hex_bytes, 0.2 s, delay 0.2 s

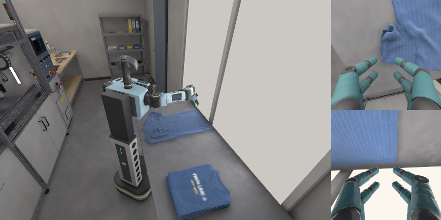R 340 884 1435, 36 93 8, -23 0 97, 28, tips 19 -22 131, 19 22 131, -19 22 131, -19 -22 131. L -132 879 1390, 0 100 0, -3 0 -100, 36, tips 18 26 131, 19 -26 131, -19 -26 131, -19 26 132. Base. Camera 1810, 0 56 83, 100 -1 0

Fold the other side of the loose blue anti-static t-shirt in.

8028037FD800800800BF38008008008008008008008008008008008007FC7FE800800800800AE78008008008008008008008008008008008008097EA81A
